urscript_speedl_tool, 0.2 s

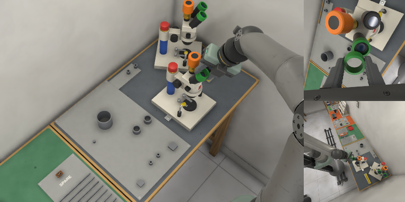R 170 811 659, -38 89 25, 88 43 -19, 35. Base. Camera 1118, 1 83 56, 100 -1 0

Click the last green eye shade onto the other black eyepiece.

speedl(in_tool([0.192, 0.117, -0.004, 0.09, 0.21, 0.82]), a=5)
rq_move(255)
set_base([0.000, 0.000, 0.00])
